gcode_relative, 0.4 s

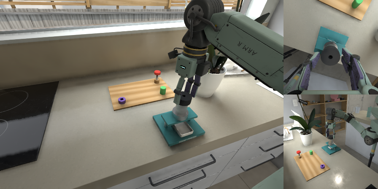R 642 -15 164, 0 0 -100, 82 -57 0, 65. Base. Head 16 37. Camera 239 24 454, 77 22 -61, 27 -96 0

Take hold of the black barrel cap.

G91 G1 X-0.4 Y0.0 Z0.1 A0.0 B0.2 C47.8 S65.1
